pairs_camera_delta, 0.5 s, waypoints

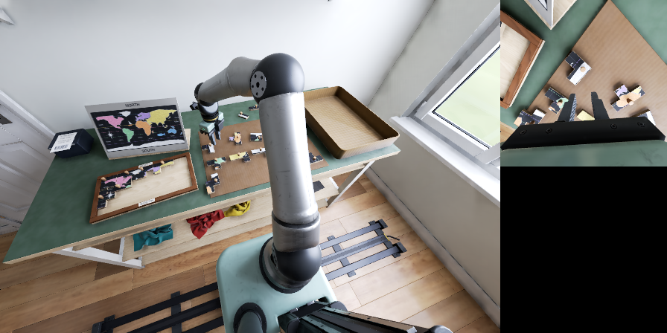R -159 -125 774, 0 60 80, 46 -71 53, 28. Base. Camera 631, 0 -59 -80

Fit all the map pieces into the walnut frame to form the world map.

position x=+176 y=-54 z=+40 rotation rx=-0.1 ry=-16.8 rz=-22.8 | base forward=+0 left=+0 turn_left=+0.0
